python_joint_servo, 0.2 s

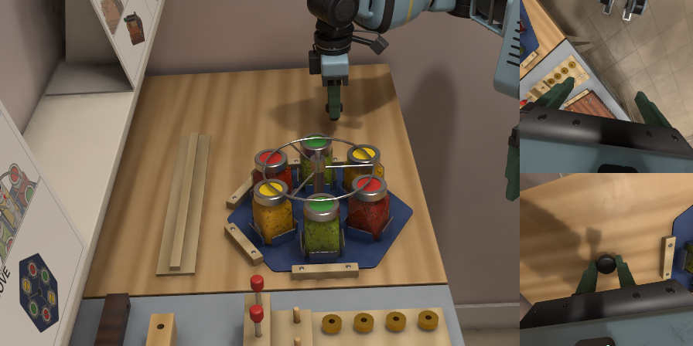R joints -48 53 85 117 85 -99 32, 187 -621 54, 0 -1 -100, 68 74 -1, 32. L joints 143 7 -85 88 -65 98 -97, 431 -32 252, 0 0 -100, 0 100 0, 110. Torso joints 390. Base. Camera 1119 285 805, -52 -64 -57, -74 66 -6
right.servo_j([-0.844, 0.918, 1.487, 2.040, 1.484, -1.729, 0.560])
right.gripper.move(0.032)
left.servo_j([2.499, 0.130, -1.490, 1.536, -1.140, 1.712, -1.685])
left.gripper.move(0.110)
torso.move(0.390)
base.move(0.000, 0.000, 0.000)

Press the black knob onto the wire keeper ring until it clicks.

right.servo_j([-0.842, 0.996, 1.577, 2.070, 1.550, -1.815, 0.665])
right.gripper.move(0.022)
left.servo_j([2.500, 0.130, -1.489, 1.535, -1.140, 1.713, -1.685])
